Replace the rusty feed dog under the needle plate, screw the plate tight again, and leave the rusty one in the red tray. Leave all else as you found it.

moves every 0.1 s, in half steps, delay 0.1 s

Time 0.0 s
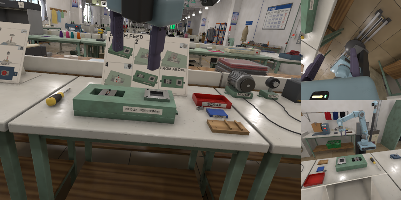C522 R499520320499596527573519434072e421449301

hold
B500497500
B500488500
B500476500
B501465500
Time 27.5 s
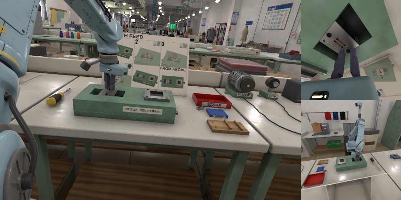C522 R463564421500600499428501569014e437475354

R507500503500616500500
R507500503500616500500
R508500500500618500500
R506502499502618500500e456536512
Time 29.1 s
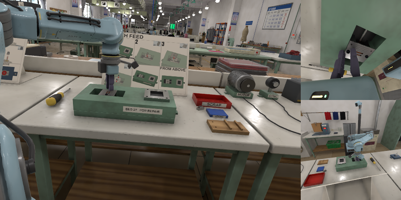C522 R465564419500600499543499410014e405513364

hold
hold
R500500500500490500485
R500500502500476500500
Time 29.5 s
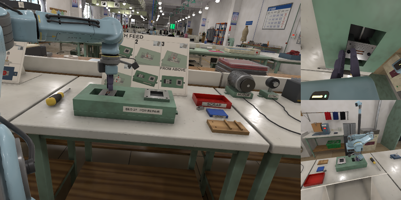C522 R465564419500600500541500409014e405514364

R502500502500440500500
R502500502500404500500
R502498502500386500500
R502498502498384500500
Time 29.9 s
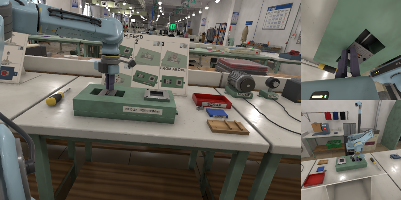C522 R465564420500600500588500452007e408503362

R502500502498382500500e530446489
R502498502498382500500
R502498502498384500500
R500498502498384500500
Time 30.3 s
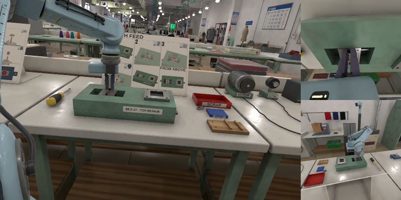C522 R465564420500600500593500537007e415492359

R500498502500380500500
R500498502500382500500
R500498502500382498500e539464489
R500498500500384498500
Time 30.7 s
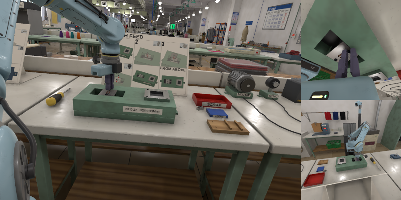C522 R464564421500600500529500596007e424482357

R500498500500382498500
R500498500500382500500
R500498500500384498500
R500498498500382498500
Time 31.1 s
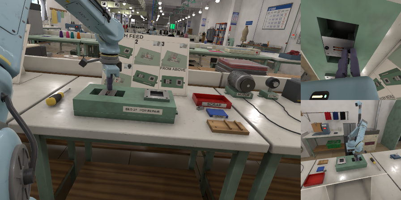C522 R463564420500600499445500584007e434476354

R500498498500380498500e539480491
R500496498500384500500
R502496498500382500500
R502496498500384500500
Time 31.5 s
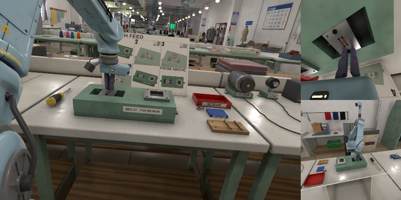C522 R463564420500600499400500508007e444471352

R502496498502386500500
R502496498502384500500
R503496497500382500500e537490493
R503496497500382500500
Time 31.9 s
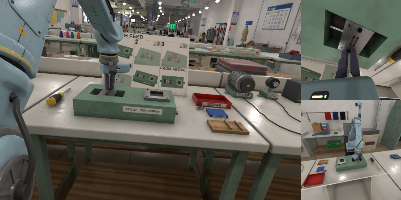C522 R464564419500600499431500428007e453469351

R504496499500384500500
R504496499500384500500
R504498499500384500500
R504500499500386500500
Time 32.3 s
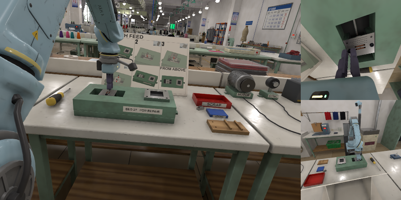C522 R464563419501600500513500401007e462468350

R504500501498388500500
R504500501498392500500e531506499
R502502502500432500500
R500500500500476500500
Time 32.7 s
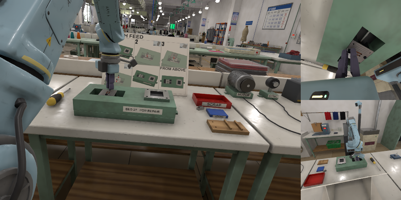C522 R465563419500600500575500434007e468469349

hold
hold
R500500500500500500510
R500500500500500500508
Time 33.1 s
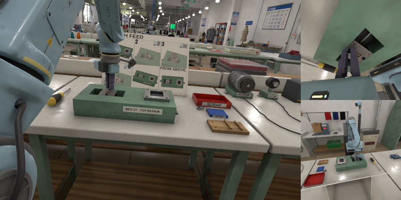C522 R465563419500600500576500435009e468469350

hold
hold
hold
R503500497
R505500497500506500500
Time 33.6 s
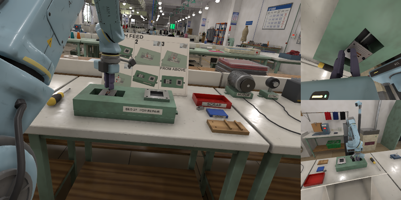C522 R465563419500600500576499435015e468469349

R502500498500542500500
R494498499500586500500
R491496498500608500500
R491494498502612500500
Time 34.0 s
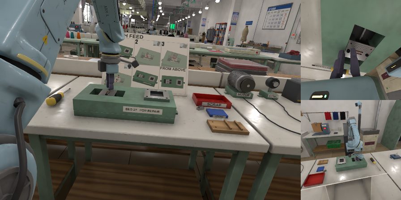C522 R465563418500600499532499405015e464468349

R494494499502614500500
R492494500500616500500
R494496499500616502500
R493496497500616500500e453500501
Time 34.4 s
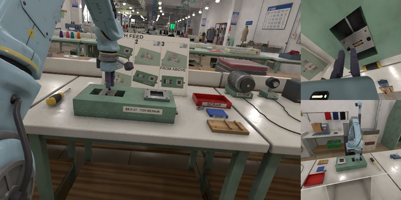C522 R463562418500600500446500416015e455467349

R495496497500616500500
R495498495500618500500
R500502492500618500500
R498502490500616500500
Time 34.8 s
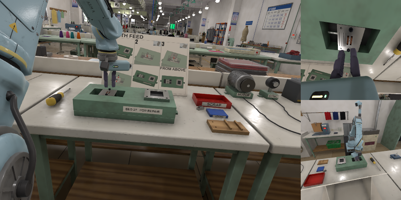C522 R463561417500600500401500488015e446468349

R499500488500618500500e452508499
R501500487500618500500e451510499
R503500487500618500500e453512501
R505500487500618500500
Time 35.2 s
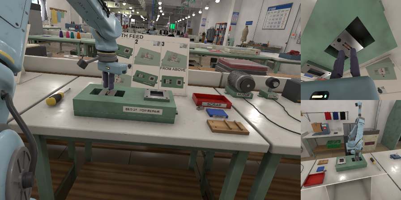C522 R463561414500600500429500571015e435470349

R507500484500618500500
R506502482500616500500
R509502484500616500500
R509500484500618500500e450528505
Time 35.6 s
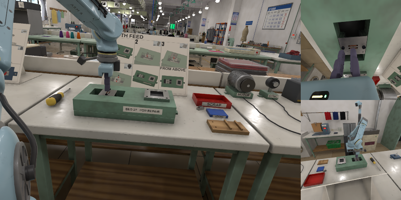C522 R464561411500600500500500600015e428472349

R507502484500618500500e446534508
R505504485500618500500e449538510
R506504488500618500500e452544513
R504506491500618500500
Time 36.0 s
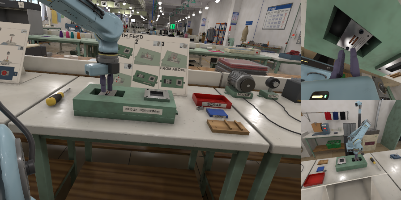C522 R466561408500600499585500553015e415482351

R502510491500616500500
R500510492502616500500
R499510494502618500500
R496510493500618500500
